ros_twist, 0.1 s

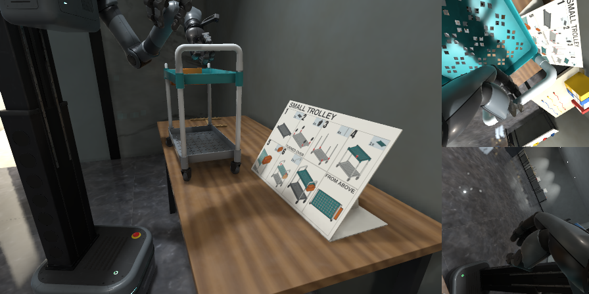R 487 -261 493, -31 14 -94, -66 -74 11, 25, tips 17 26 123, 25 68 124, 6 68 124, -13 41 67. L 571 -98 442, 34 -94 -2, -2 -2 100, 11, tips 16 -32 123, 25 -60 124, 6 -60 124, -14 -42 57. Base. Camera 643 -893 413, -4 94 -35, 100 5 0

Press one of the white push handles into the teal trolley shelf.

right_twist: {linear: {x: 0.000, y: 0.000, z: 0.000}, angular: {x: 0.00, y: 0.00, z: 0.00}}
right_gripper: {position: 0.025}
right_thumb: {thumb_x: 0.000, thumb_y: 0.000, thumb_z: 0.000}
right_index: {index_x: 0.000, index_y: 0.000, index_z: 0.000}
right_middle: {middle_x: 0.000, middle_y: 0.000, middle_z: 0.000}
right_ring: {ring_x: 0.000, ring_y: 0.000, ring_z: 0.000}
left_twist: {linear: {x: 0.001, y: -0.003, z: 0.015}, angular: {x: 0.00, y: 0.00, z: 0.00}}
left_gripper: {position: 0.000}
left_thumb: {thumb_x: 0.000, thumb_y: 0.000, thumb_z: 0.000}
left_index: {index_x: 0.000, index_y: 0.000, index_z: 0.000}
left_middle: {middle_x: 0.000, middle_y: 0.000, middle_z: 0.000}
left_ring: {ring_x: 0.000, ring_y: 0.000, ring_z: 0.000}
cmd_vel: {linear: {x: 0.000, y: 0.000}, angular: {z: 0.00}}
